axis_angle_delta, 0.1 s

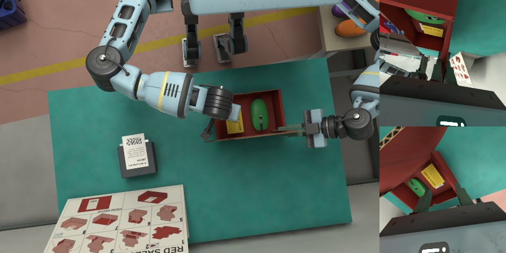R 518 -80 936, 4 17 -98, -38 -91 -17, 57. L 600 99 963, -4 -82 -57, 100 -4 0, 8. Base. Camera 603 -208 1869, -6 2 -100, 13 99 1

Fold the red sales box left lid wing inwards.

right position: 0.0 -4.7 0.7; rotation: 0.49 0.06 -0.87 9.5
left position: 0.0 0.0 -0.1; rotation: 0.89 0.06 0.45 0.2; gripper: 0.5
base: 0.0 0.0 0.0
